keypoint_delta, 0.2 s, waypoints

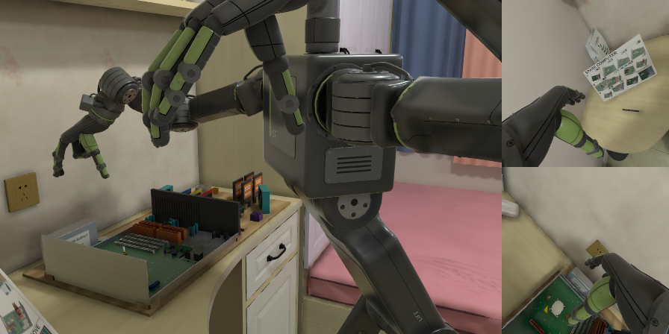R -391 257 969, 0 100 0, -98 0 21, 96, tips 15 -12 123, 23 106 124, 6 106 125, -10 40 68, -22 38 63. L -18 57 372, -1 100 2, 97 0 24, 96, tips 15 12 123, 21 -106 124, 4 -106 125, -13 -107 122, -28 -104 102. Base. Camera 531, 0 25 97, 100 1 0

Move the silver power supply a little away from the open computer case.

R498503502t500507501i501491501m500493500r500500499l501501497 L499500501501500497501501498 B500500500
